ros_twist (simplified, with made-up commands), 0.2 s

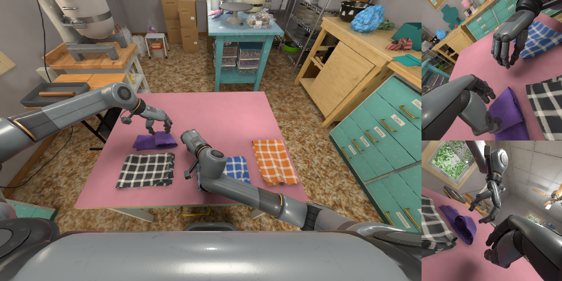R 476 104 181, 44 27 -85, 72 46 52, 6, tips 17 35 123, 25 59 125, 6 58 125, -14 59 121. L 534 233 196, -7 13 -99, -41 90 15, 42, tips 16 -17 124, 26 -76 125, 6 -76 125, -15 -76 121. Base. Head 0 54. Camera 123 0 695, 58 0 -81, 0 -100 0

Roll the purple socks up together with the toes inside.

right_twist: {linear: {x: 0.000, y: 0.000, z: 0.000}, angular: {x: 0.00, y: 0.00, z: 0.00}}
right_gripper: {position: 0.007}
right_thumb: {thumb_x: 0.000, thumb_y: 0.000, thumb_z: 0.000}
right_index: {index_x: 0.000, index_y: 0.000, index_z: 0.000}
right_middle: {middle_x: 0.000, middle_y: 0.000, middle_z: 0.000}
right_ring: {ring_x: 0.000, ring_y: 0.000, ring_z: 0.000}
left_twist: {linear: {x: 0.009, y: -0.051, z: -0.015}, angular: {x: 0.42, y: 0.20, z: 0.13}}
left_gripper: {position: 0.047}
left_thumb: {thumb_x: 0.000, thumb_y: 0.000, thumb_z: 0.000}
left_index: {index_x: 0.001, index_y: -0.007, index_z: 0.000}
left_middle: {middle_x: 0.000, middle_y: -0.007, middle_z: 0.000}
left_ring: {ring_x: 0.000, ring_y: 0.000, ring_z: 0.000}
cmd_vel: {linear: {x: 0.000, y: 0.000}, angular: {z: 0.00}}
head: {pan: 0.00, tilt: 0.00}
